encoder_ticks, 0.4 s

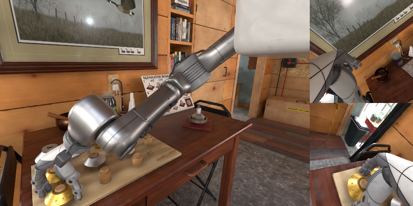R joints 55 -9 -99 77 15 -64 82, 416 308 37, 0 0 -100, 78 62 0, 77, tips 11 4 134, 26 97 135, 7 98 136, -11 43 71. L joints 81 56 -39 113 70 -105 65, 647 194 603, 0 0 -100, -100 0 0, 104, tips 9 10 133, 25 -112 135, 7 -113 135, -11 -113 131. Torso joints 817. Camera 25 315 351, 76 -60 -25, -62 -79 0
2674,1945,921,2923,2216,1323,2986,77,11,4,134,26,97,135,7,98,136,-11,43,71,2975,2689,1603,3334,2848,849,2783,104,9,10,133,25,-112,135,7,-113,135,-11,-113,131,817

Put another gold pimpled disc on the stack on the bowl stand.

2675,1946,920,2922,2217,1326,2988,70,12,8,134,25,92,135,7,92,136,-11,44,72,2974,2690,1603,3334,2848,850,2783,104,9,10,133,25,-112,135,7,-113,135,-11,-113,131,817
